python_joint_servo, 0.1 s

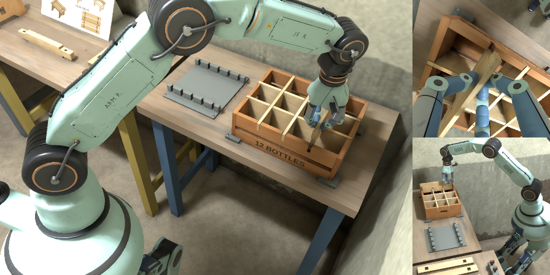R joints 52 38 70 9 65 -136, 366 -474 152, 1 -1 -100, 17 99 -1, 2, tips 0 -12 145, 4 5 144, -6 5 143. Torso joints 223. Base. Camera -308 -462 822, 59 27 -76, 39 -92 -3
arm.servo_j([0.907, 0.655, 1.226, 0.154, 1.141, -2.366])
arm.gripper.move(0.002)
arm.move_thumb(0.000, -0.012, 0.145)
arm.move_index(0.004, 0.005, 0.144)
arm.move_middle(-0.006, 0.005, 0.143)
torso.move(0.223)
base.move(0.000, 0.000, 0.000)

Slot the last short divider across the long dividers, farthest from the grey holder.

arm.servo_j([0.901, 0.670, 1.233, 0.148, 1.123, -2.360])
arm.gripper.move(0.025)
arm.move_thumb(0.000, 0.013, 0.128)
arm.move_index(-0.023, -0.014, 0.118)
arm.move_middle(0.019, -0.012, 0.120)
